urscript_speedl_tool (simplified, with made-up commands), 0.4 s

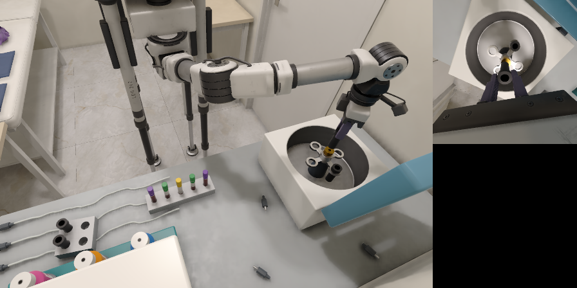R 376 508 476, 0 100 0, -40 0 -91, 28. Base. Camera 775, 2 77 64, 100 -3 0

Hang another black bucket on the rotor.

speedl(in_tool([0.076, -0.071, 0.069, 0.00, 0.00, 0.00]), a=5)
rq_move(212)
set_base([0.000, 0.000, 0.000])
